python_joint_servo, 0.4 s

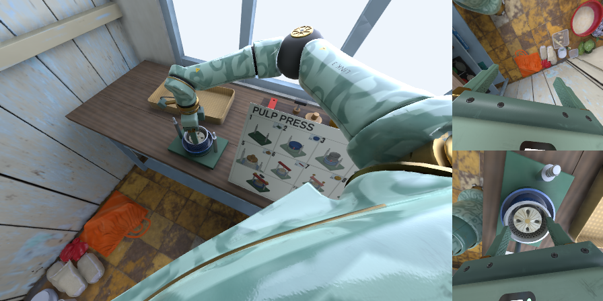R joints 97 22 -106 84 -116 87 -30, 532 -102 99, -1 0 -100, 92 -39 -1, 70. L joints 104 3 70 104 29 137 18, 326 554 330, 0 0 -100, 0 100 0, 110. Torso joints 276. Base. Head -28 58. Camera 153 -32 557, 47 -25 -85, -47 -88 0
right.servo_j([1.695, 0.384, -1.843, 1.467, -2.024, 1.525, -0.529])
right.gripper.move(0.070)
left.servo_j([1.820, 0.056, 1.230, 1.821, 0.500, 2.396, 0.320])
left.gripper.move(0.110)
torso.move(0.276)
base.move(0.000, 0.000, 0.000)
head.move(-0.490, 1.012)

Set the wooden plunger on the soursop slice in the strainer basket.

right.servo_j([1.738, 0.509, -1.854, 1.514, -2.001, 1.535, -0.620])
right.gripper.move(0.068)
left.servo_j([1.820, 0.054, 1.229, 1.822, 0.500, 2.396, 0.320])
head.move(-0.487, 1.012)
